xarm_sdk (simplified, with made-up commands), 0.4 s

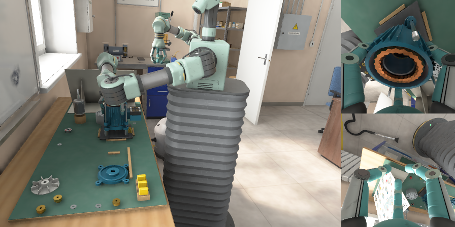R 334 -414 316, 0 0 -100, -23 97 0, 34, tips 0 -25 146, 22 12 147, -22 12 146. L 448 116 146, -15 -5 -99, 93 33 -15, 104, tips 0 64 147, 51 -27 148, -51 -28 147. Base. Camera 66 1212 576, 9 -93 -36, -99 -12 6
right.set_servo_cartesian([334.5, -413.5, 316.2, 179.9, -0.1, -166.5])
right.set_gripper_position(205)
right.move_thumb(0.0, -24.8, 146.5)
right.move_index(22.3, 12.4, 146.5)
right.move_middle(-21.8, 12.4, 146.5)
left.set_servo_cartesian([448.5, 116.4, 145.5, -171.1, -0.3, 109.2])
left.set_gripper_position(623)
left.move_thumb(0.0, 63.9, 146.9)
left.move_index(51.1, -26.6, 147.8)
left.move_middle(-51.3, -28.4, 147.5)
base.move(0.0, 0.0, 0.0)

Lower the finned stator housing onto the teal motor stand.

right.set_servo_cartesian([333.1, -413.8, 316.3, 180.0, -0.1, -166.5])
right.set_gripper_position(204)
right.move_thumb(0.0, -25.1, 146.5)
right.move_index(22.5, 12.3, 146.1)
right.move_middle(-21.6, 12.3, 146.1)
left.set_servo_cartesian([447.8, 116.7, 142.5, -169.8, -0.4, 109.2])
left.set_gripper_position(533)
left.move_thumb(0.0, 27.2, 143.3)
left.move_index(4.4, -3.0, 133.8)
left.move_middle(-3.9, -2.6, 132.8)
